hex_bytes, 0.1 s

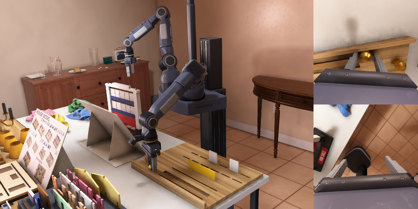R -219 440 2258, 0 100 0, 19 0 98, 110. L -68 689 1293, 0 100 0, -39 0 92, 46. Base. Camera 737, -2 29 96, 100 7 0

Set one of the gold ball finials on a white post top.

8008008008008008000008027FF829800800800942800800800
